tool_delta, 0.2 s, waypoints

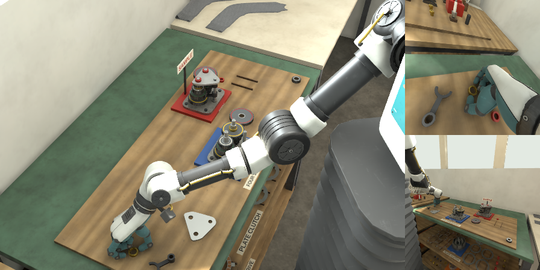R -172 1066 643, 8 98 -19, -91 0 -40, 20, tips 17 23 107, 17 71 108, 6 43 74, -10 40 66, -21 39 60. Camera 1074, 0 70 71, 100 -1 0

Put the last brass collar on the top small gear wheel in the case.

R500500501500500500488t500506500i500493500m500500500r500500499l501500499
